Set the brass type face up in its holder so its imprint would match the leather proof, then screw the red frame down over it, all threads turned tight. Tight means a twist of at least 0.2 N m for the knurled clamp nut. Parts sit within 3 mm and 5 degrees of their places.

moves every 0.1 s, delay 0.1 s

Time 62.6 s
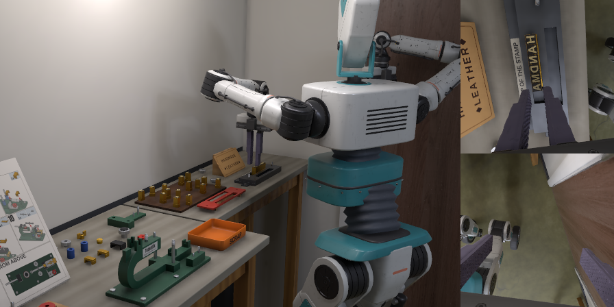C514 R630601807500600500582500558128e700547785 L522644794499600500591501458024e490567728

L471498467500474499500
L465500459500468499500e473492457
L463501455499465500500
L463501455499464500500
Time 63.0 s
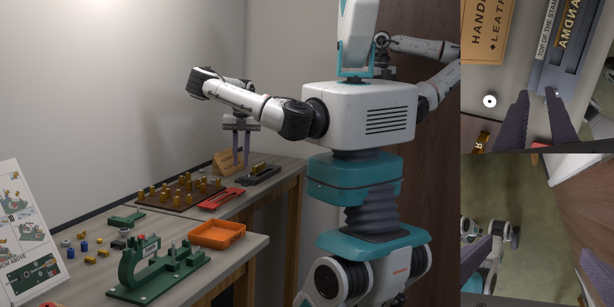C514 R630601807500600500582500558128e700547785 L508643778500600500600500500024e479563713

L462501455499464500500
L462501454499464500500
L462500454500464500500
L462501455499464500500e493504447
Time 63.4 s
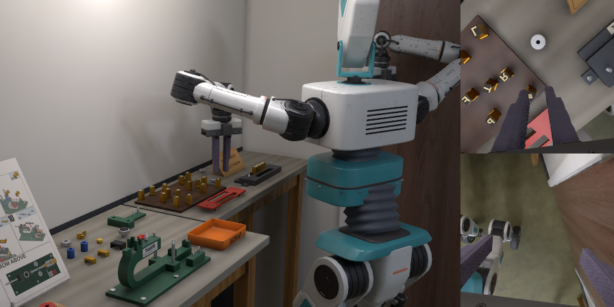C514 R630601807500600500582500558128e700547785 L491643758500600500585499553024e471563690

L463501455499464500500
L463501455499464500500
L464501457499466500500
L467500462499470501500
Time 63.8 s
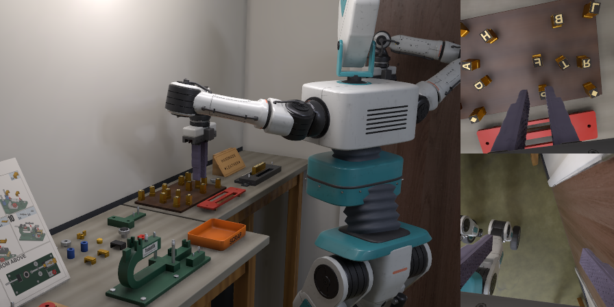C514 R630601807500600500582500558128e700547785 L475644738501600501543499590024e469567665

L473501469499475501500
L480501476499480500500
L486503484499487500500
L493507492499494501500
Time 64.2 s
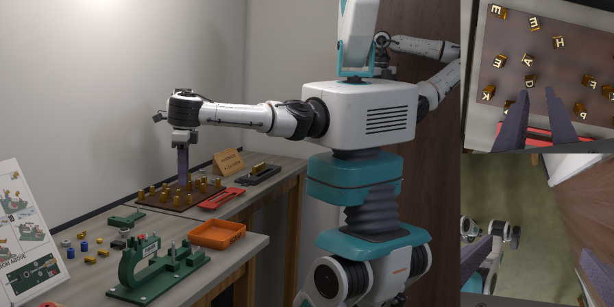C514 R630601807500600500582500558128e700547785 L464644725501600501509499600024e472573650

L498507498
L500503500
L500501500
hold
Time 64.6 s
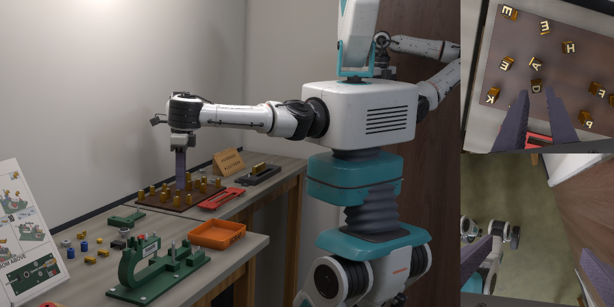C514 R630601807500600500582500558128e700547785 L463646724500600500506500600024e472574649

hold
L500506500
L500513500501501500500
L500515500
L500512500500501500476
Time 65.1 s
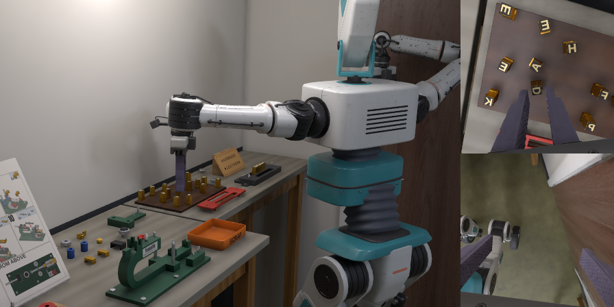C514 R630601807500600500582500558128e700547785 L463648723500600500506500600024e472575649

L500507501
hold
hold
hold
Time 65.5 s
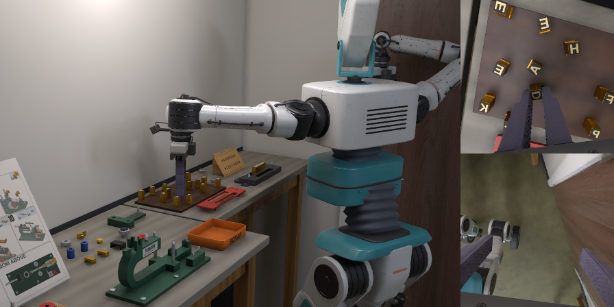C514 R630601807500600500582500558128e700547785 L463653724500600500507500600015e472575649

hold
L500498500
L500492500
L500484500
L500475501500501500500e501492500
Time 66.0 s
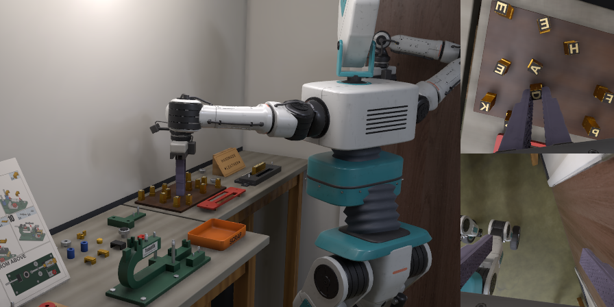C514 R630601807500600500582500558128e700547785 L463651724500600500507500600014e472575649

L502470503500503500500
L509477511500509500500
L517489519500516499500
L526496530499525500500
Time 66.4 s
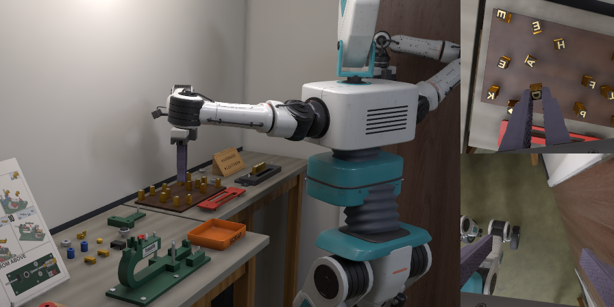C514 R630601807500600500582500558128e700547785 L464641725500600501511499599014e472572650

L534499539500533500500
L538500544500537500500e496482547
L538501545500538500500e499484550
L538500545501538499500e502489551
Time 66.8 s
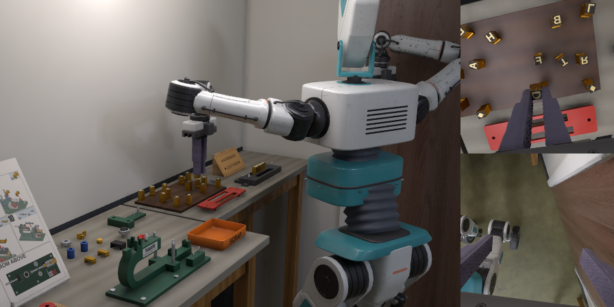C514 R630601807500600500582500558128e700547785 L477639739500600500552500586014e469565668

L539500545501537499500e506492552
L539500545501537500500e509495551
L538500545501538500500e513498552
L538499545501538499500e517499551
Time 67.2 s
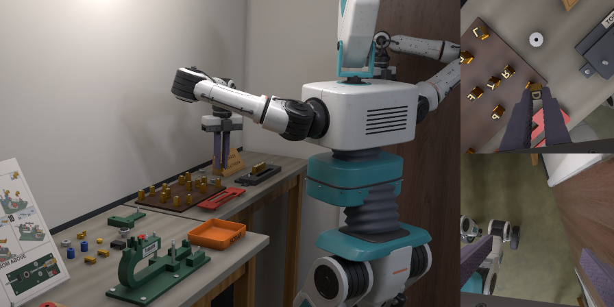C514 R630601807500600500582500558128e700547785 L496640762500600499593501536014e472561692

L537500544501537499500
L534500540501534500500
L529500535501529500500
L523501527501523500500
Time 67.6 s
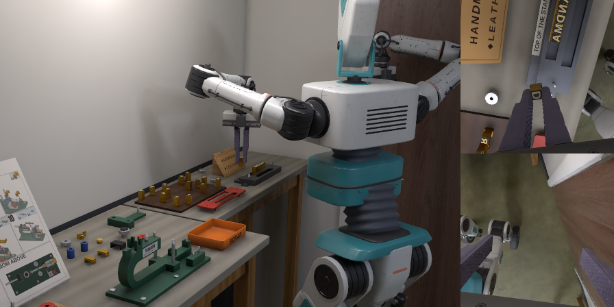C514 R630601807500600500582500558128e700547785 L511640779500600499599500486014e481562715

L517503520501517500500
L508506511501509500500
L502509504
L500512500500501500500
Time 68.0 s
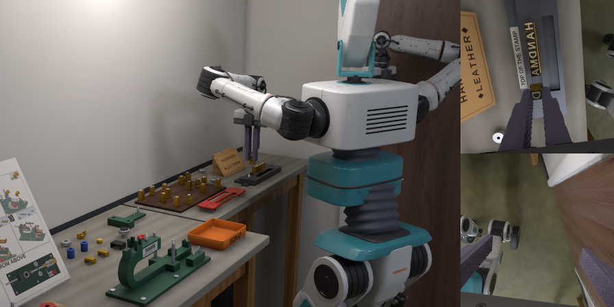C514 R630601807500600500582500558128e700547785 L520641791500600500589500455014e487564724

L500514500
L500513500
L500511500
L500506500
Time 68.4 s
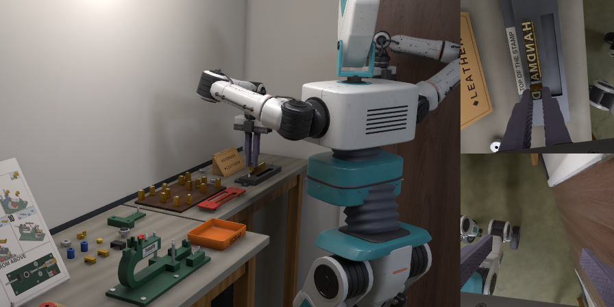C514 R630601807500600500582500558128e700547785 L520647791500600500589500454014e487567725

hold
hold
L500500500501499500500
L501501501
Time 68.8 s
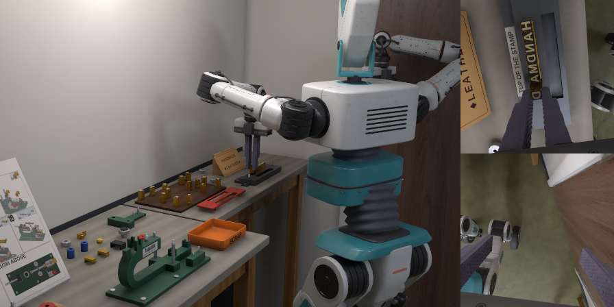C514 R630601807500600500582500558128e700547785 L520649791500600500589500454014e487568725

L501504502
L501507501
L501508502
L501507504
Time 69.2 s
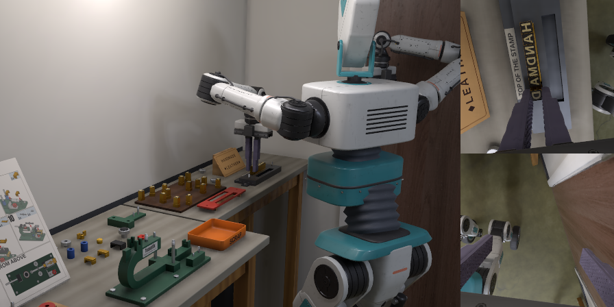C514 R630601807500600500582500558128e700547785 L521651791500600501589500455014e487569725

L501504503
hold
hold
L500500502500500500510
L500500502500500500505
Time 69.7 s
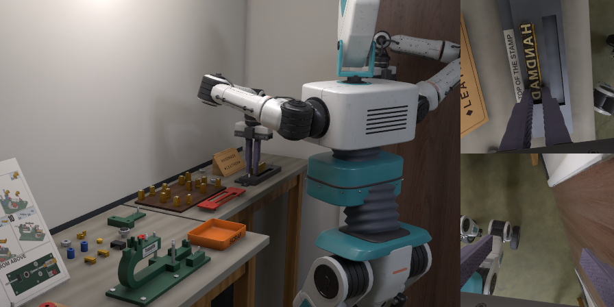C514 R630601806500600500582500558128e700547785 L521652792500600500589500455014e487570726

hold
hold
hold
hold
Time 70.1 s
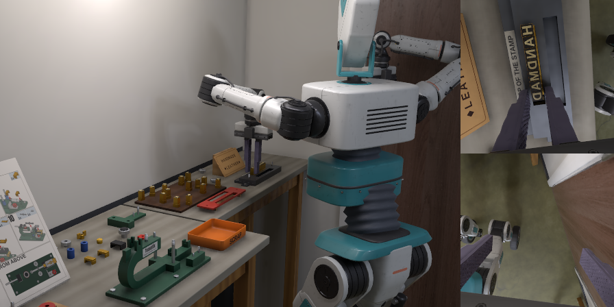C514 R630601807500600500582500558128e700547785 L521652792500600500589500455022e488570727

L501496500
L500488500
L498481497500500500505
L493478492
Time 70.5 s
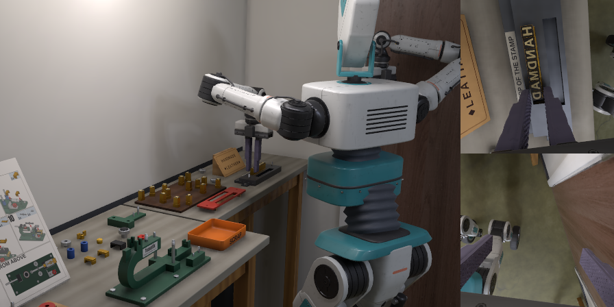C514 R630601807500600500582500558128e700547785 L521650793500600500589500455019e488569727

L483483482500501500500
L471492469500503500500e478492467
L463499459500503500500e473495455
L460500455500503500500
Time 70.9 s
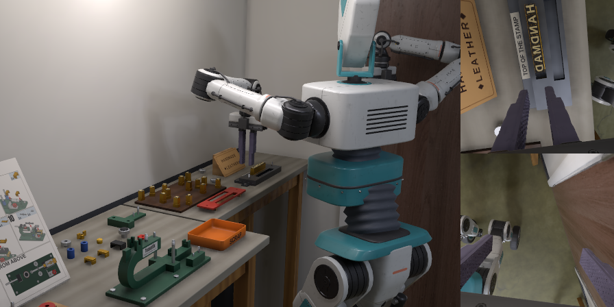C514 R630601807500600500582500558128e700547785 L514643784500600501588501453024e481564717

L458501454499504500500
L458501454499504500500
L458501454499503500500
L457501453499503500500e491506446
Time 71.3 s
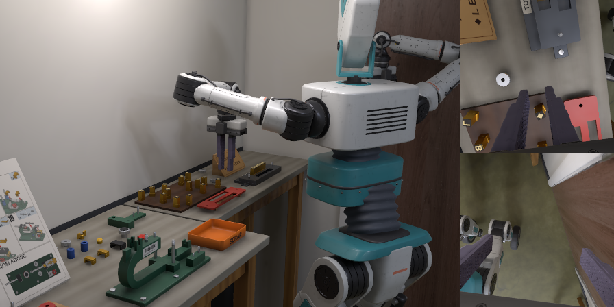C514 R630601807500600500582500558128e700547785 L495643764500600501585501448024e471566693

L458501453499503500500e496505448
L458500454499503500500
L457500454499503500500
L457501454499503501500
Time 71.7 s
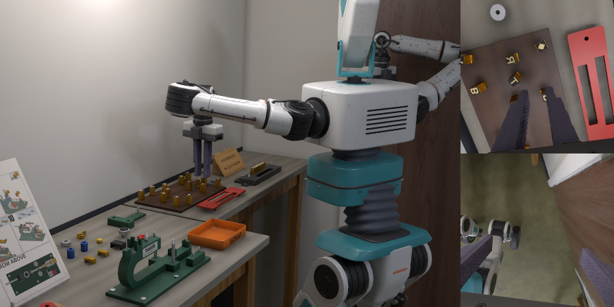C514 R630601807500600500582500558128e700547785 L476643743500600501583500444024e468569668

L459501455499504501500
L460500456499504500500
L464501461499503500500
L471502469499502501500
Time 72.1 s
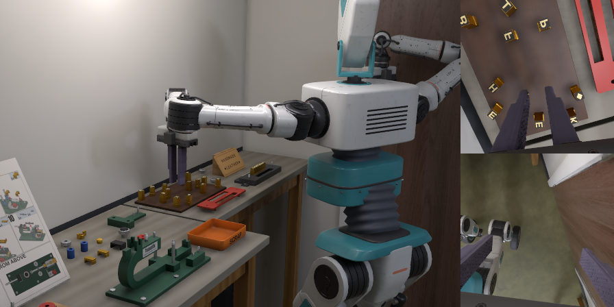C514 R630601807500600500582500558128e700547785 L458644723501600501580500439024e472576648

L481504479
L491507490
L497507497
hold
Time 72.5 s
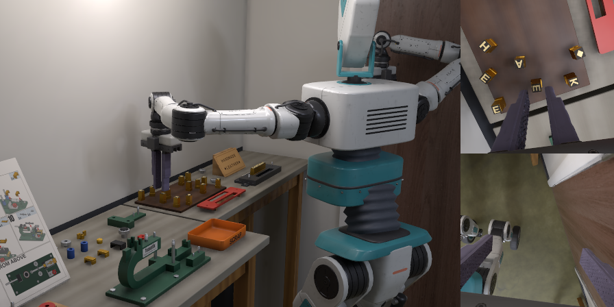C514 R630601807500600500582500558128e700547785 L449646713500600500578500438024e475579642

hold
hold
hold
L500506501
L500513501
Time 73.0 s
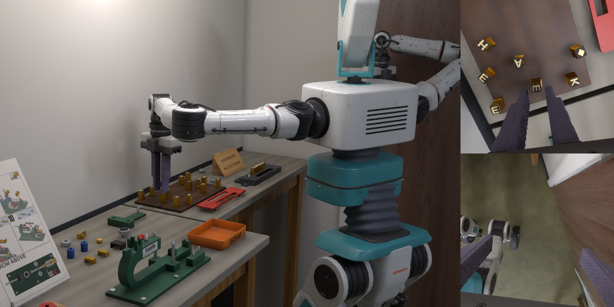C514 R630601807500600500582500558128e700547785 L449646712500600500578500438024e475579642

L500515501
L500512501500500500476
L500507501
hold
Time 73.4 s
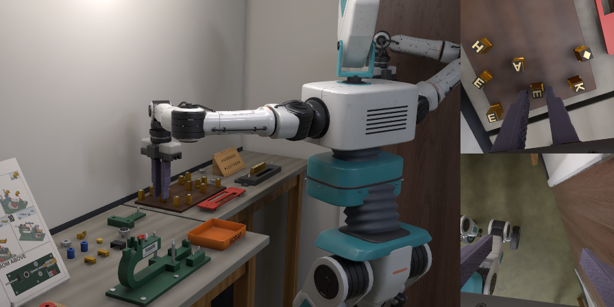C514 R630601807500600500582500558128e700547785 L449652713500600500578500438024e474579643

hold
hold
hold
L500498500
L500491500
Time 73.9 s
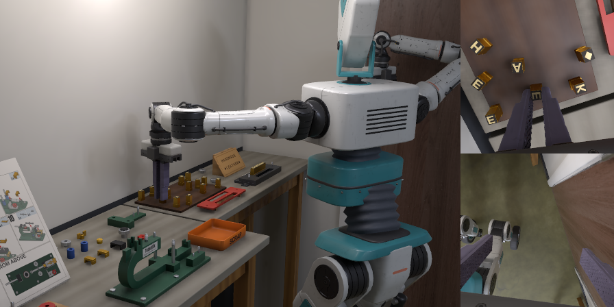C514 R630601807500600500582500558128e700547785 L449653713500600500578500438014e474579643

L500483500
L502474501
L505469505
L515478516500499500500
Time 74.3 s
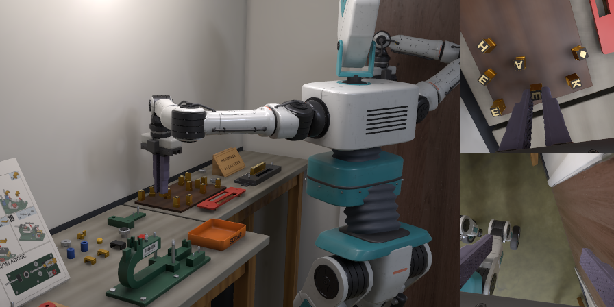C514 R630601807500600500582500558128e700547785 L449646713500600500578500438014e474579642

L525490527500498500500e494488517
L535497537500497500500
L541499544500497500500
L544501546500497499500
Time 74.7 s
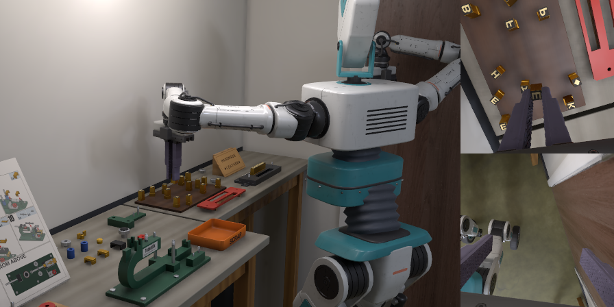C514 R630601807500600500582500558128e700547785 L457639722499600500580501440014e472574650

L543501546501496499500
L543500546501496499500e497484548
L543500546501497500500
L543499547501497500500
